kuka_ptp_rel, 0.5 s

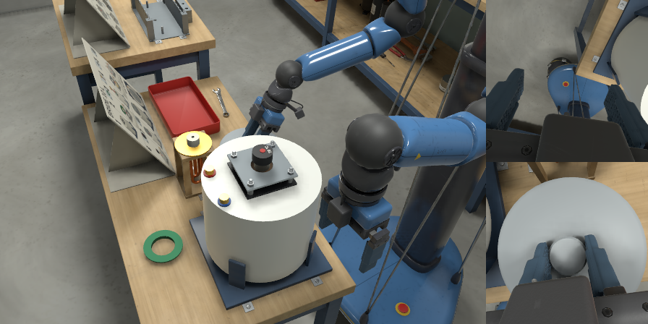R joints 17 -15 89 5 -46 -10, 410 -302 819, 47 -8 -88, -16 -99 0, 41. L joints 0 22 93 0 -115 0, 553 216 1053, 0 0 -100, 0 -100 0, 94. Torso joints 836. Base. Camera 955 526 1691, -38 -61 -69, -85 52 1

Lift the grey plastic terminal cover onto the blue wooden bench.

R: PTP_REL {A1 -0.01, A2 0.84, A3 -3.15, A4 0.22, A5 2.31, A6 -0.26}
R: GRIP(33.4)
